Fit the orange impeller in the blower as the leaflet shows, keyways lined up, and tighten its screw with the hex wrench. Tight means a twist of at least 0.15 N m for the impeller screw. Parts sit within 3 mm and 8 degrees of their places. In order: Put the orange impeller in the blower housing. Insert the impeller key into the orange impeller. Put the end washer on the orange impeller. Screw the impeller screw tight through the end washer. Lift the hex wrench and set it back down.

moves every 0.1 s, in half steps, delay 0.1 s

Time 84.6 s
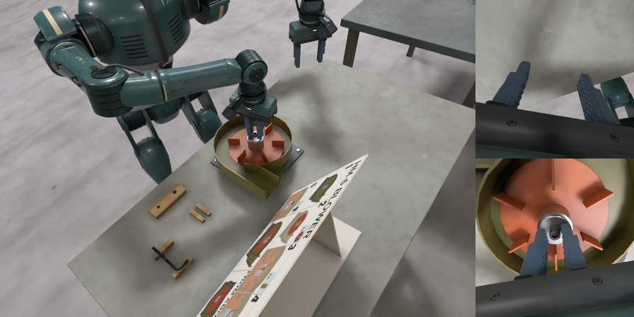C550 R499657402500600501407500537018e428594378 L541643460501600500403501478059e540594535

R500500500501380498500
R500500500501380498500e500500500
R500500500501382498500
R500500500501380498500
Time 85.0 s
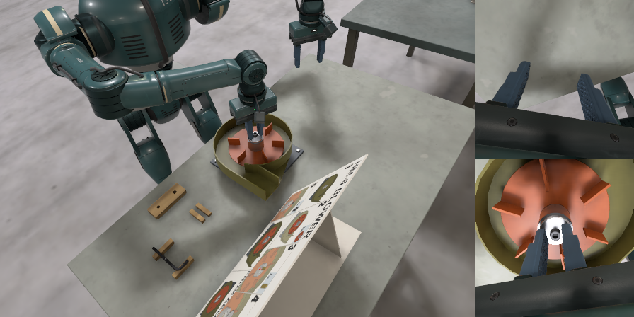C550 R499657402500600501419501441018e428595378 L541643460500600500403500478059e540594535

R500502500500380500500
R500500500500382500500
R502500501501384498500
R500500500501408498492
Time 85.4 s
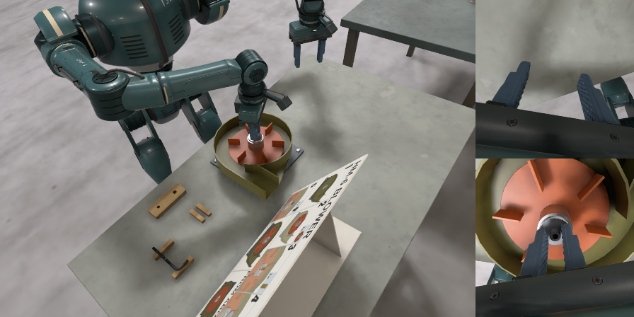C550 R499657402500600501495501400018e428597378 L541643460501600500403500478059e540594535

R500500500500454500500
hold
hold
R500500500500528500497
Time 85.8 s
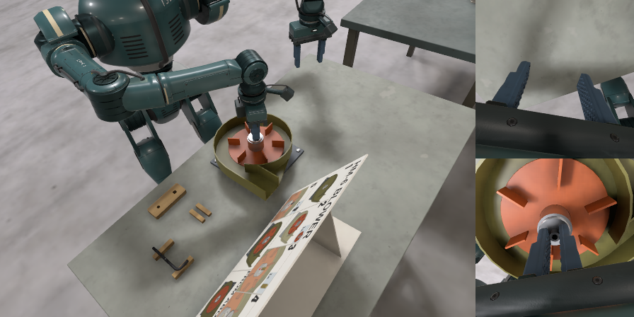C550 R499657402499600500515501401013e428597378 L541643460501600500403501478059e540594535

R500500500500574500500
R500500500499608502500
R500500500499616502500
R500500500499618502500
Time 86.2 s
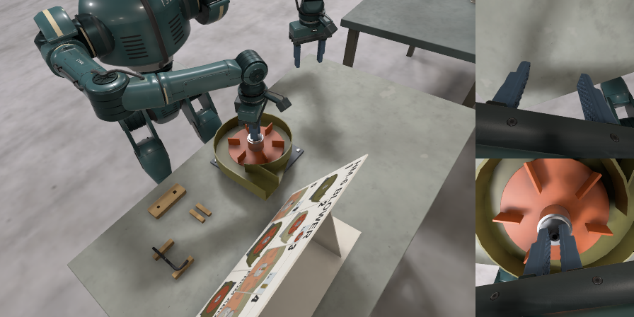C550 R499657401500600501448500415013e428596378 L541643460501600500403501478059e540594535

R500500503499618502500
R500500503499618502500e503490503
R500500503500618500500
R500500503498618499500
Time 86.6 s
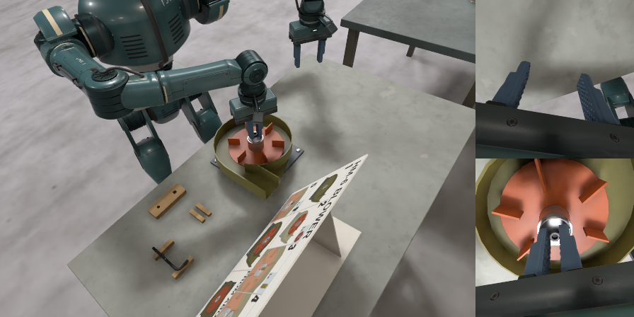C550 R499657401499600501403500476013e428595378 L541643460501600500403501478059e540594535

R500500503499618502500
R503500503499618502500
R503500503500616500500
R503500503500618500500
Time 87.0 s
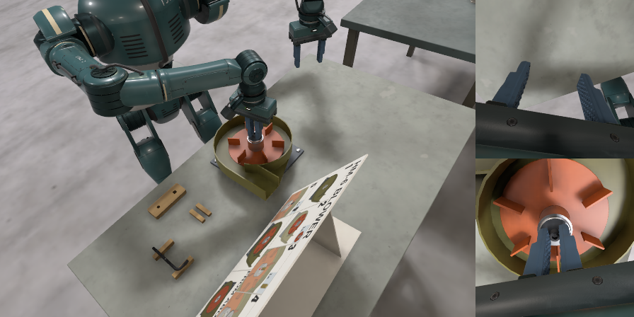C550 R499657401500600500427500568013e428594378 L541643460501600500403501478059e540594535

R503500503500620500500
R503500503499620502500e503484505
R502500501499618502500
R502500501498618499500
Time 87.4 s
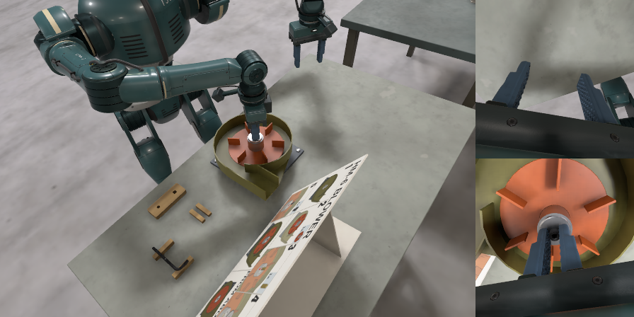C550 R499657402499600501497499600013e429592378 L541643460501600500403501478059e540594535

R502500501498618499500
R502500501499618502500
R502500501499620502500
R502500501499620502500
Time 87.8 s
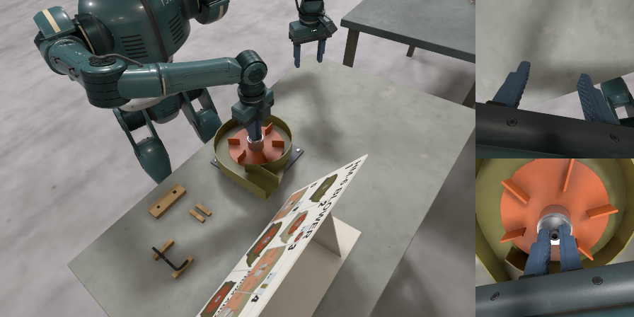C550 R499657401500600500583500556012e429589379 L541643460501600500403501478059e540594535

R502500501500618500500
R502500501500618500500
R502500501499618502500
R502500501499618502500
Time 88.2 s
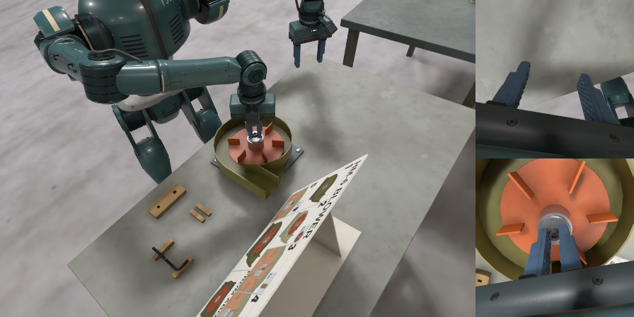C550 R499657401500600501596500472012e429586380 L541643460501600500403501478059e540594535

R502500501499620502500
R502500501499592502500
R502500501500544500500
hold
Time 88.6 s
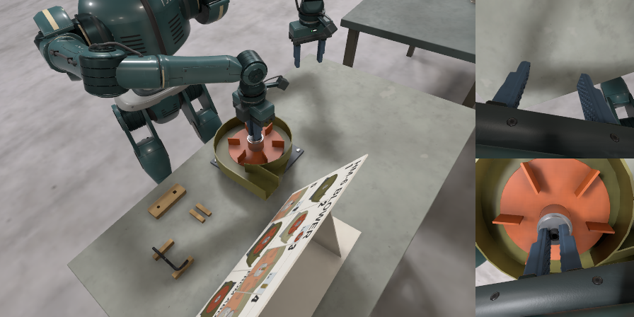C550 R499658401500600500560500420012e429584381 L541643460501600500403501478059e540594535

hold
R502500501500500500506
hold
hold
hold
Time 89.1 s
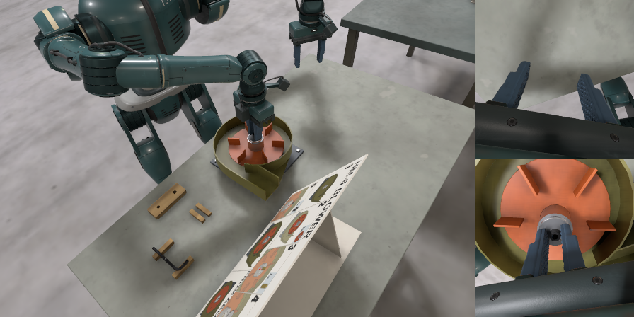C550 R499657402500600500559500419018e430584381 L541643460501600500403501478059e540594535

R498500499500492500500
R498500499500450500500
R500500497501406498500
R501500498501386498500
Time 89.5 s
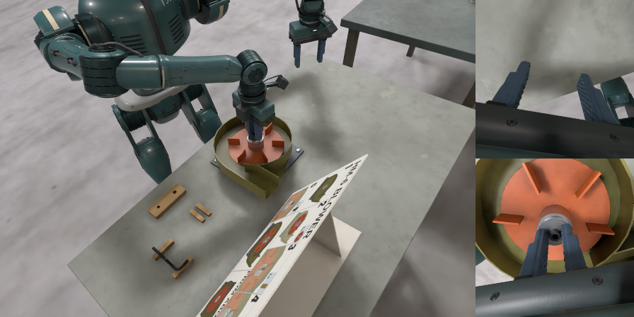C550 R499657402500600500578500437018e429586380 L541643460501600500403501478059e540594535

R500500500500382500500
R499500502500382500500
R500500500501382498500
R500500500501380498500
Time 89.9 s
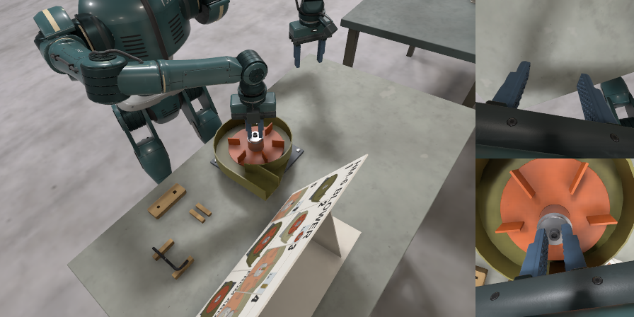C550 R499657402500600500598500520018e429589379 L541643460501600500403500478059e540594535

R500500500501382498500
R500500500501382498500
R501500498501380498500
R500500500500382500500e500504500
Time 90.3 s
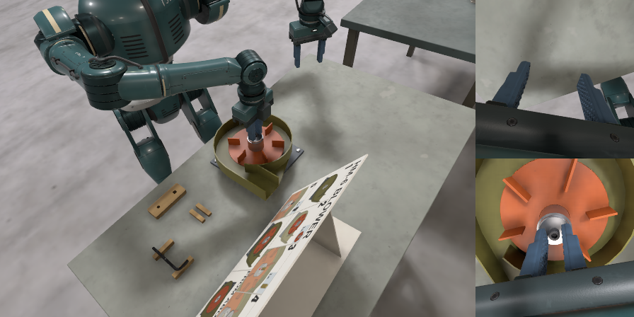C550 R499657401500600500555500584018e428591378 L541643460501600500403500478059e540594535

R500500500500384500500
R500500500501382498500
R500500500501382498500
R500500500501382498500
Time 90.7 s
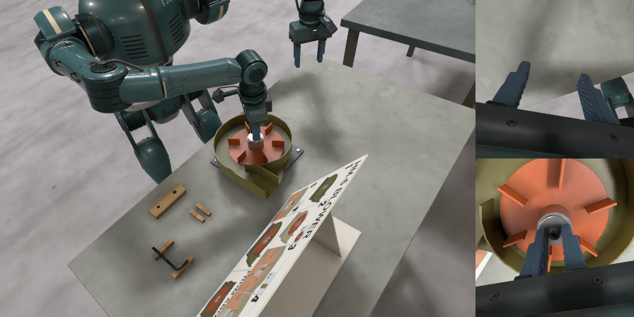C550 R499657401500600500470500595018e428592378 L541643460500600500403500478059e540594535

R500500500500384500500
R500500500500382500500
R500500500503382500500
R500500500503382500500
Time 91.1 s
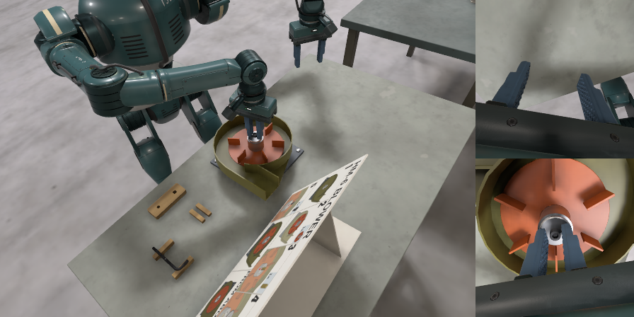C550 R499657402500600500403500525018e428595378 L541643460501600500403501478059e540594535

R500500500500384500500
R500500500500382500500
R500500500501380498500
R500500500501382498500
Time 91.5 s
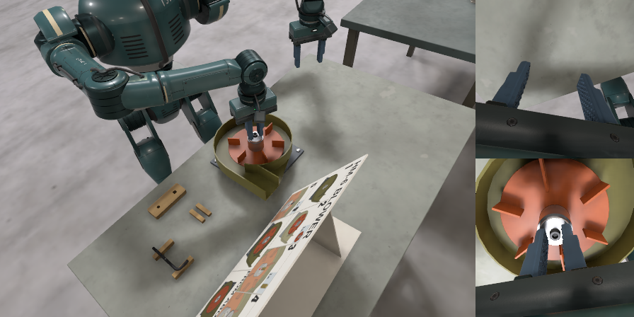C550 R499657401500600500419500441018e428596378 L541643460501600500403500478059e540594535

R500500500501382498500
R502500501500382500500e503500503
R500500500500390500493
R500500500500432500500
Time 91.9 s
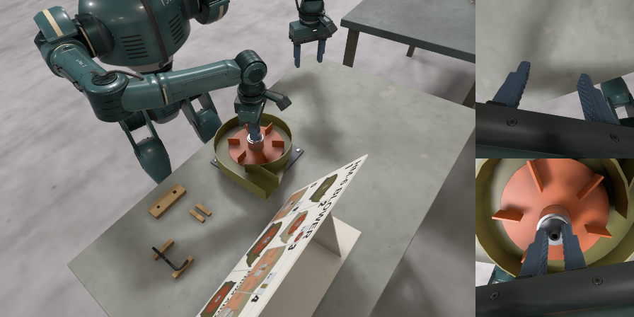C550 R499657401500600500494500400018e428597378 L541643460501600500403501478059e540594535

R500502500500474500500
hold
R500502500500508500500
R500502500500550500500
